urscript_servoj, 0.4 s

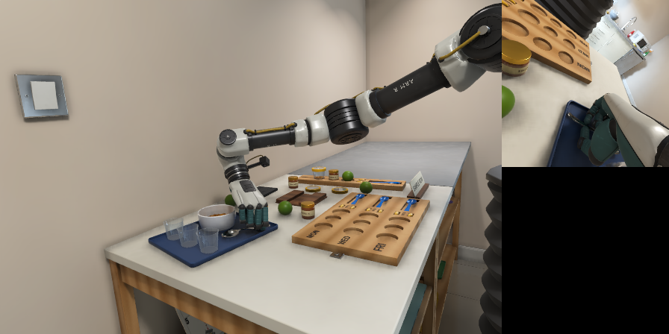R joints 14 64 59 97 -99 -115, 313 -583 0, 7 0 -100, 4 100 0, 0, tips 17 36 106, 19 56 107, 6 43 73, -10 40 66, -22 39 59. Torso joints 334. Base. Camera 716 70 316, -52 -84 -18, -84 54 -7
servoj([0.2413, 1.1084, 1.0279, 1.6863, -1.7306, -2.0059])
rq_move(255)
set_thumb([0.017, 0.036, 0.106])
set_index([0.019, 0.056, 0.107])
set_middle([0.006, 0.043, 0.073])
set_ring([-0.010, 0.040, 0.066])
set_little([-0.022, 0.039, 0.059])
set_torso([0.334])
set_base([0.000, 0.000, 0.0000])

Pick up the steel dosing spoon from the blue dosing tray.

servoj([0.2289, 1.1223, 1.0439, 1.7017, -1.7252, -1.9977])
rq_move(254)
set_thumb([0.018, 0.040, 0.103])
set_index([0.020, 0.051, 0.105])
set_middle([0.006, 0.043, 0.068])
set_ring([-0.010, 0.040, 0.061])
set_little([-0.020, 0.040, 0.055])
set_base([0.000, 0.000, 0.0001])
